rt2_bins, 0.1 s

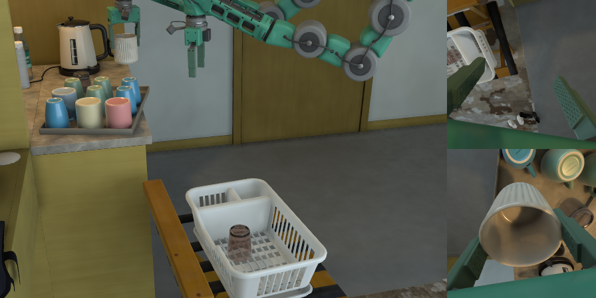R 618 -476 1043, 2 -6 -100, 100 8 1, 87. L 480 -92 1038, 0 0 -100, -58 -82 0, 104. Base. Camera 1099 1534 1544, -37 -83 -42, -92 40 0

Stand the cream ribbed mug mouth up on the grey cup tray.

0 128 128 128 128 128 128 83 128 128 128 128 128 128 1 128 119 129
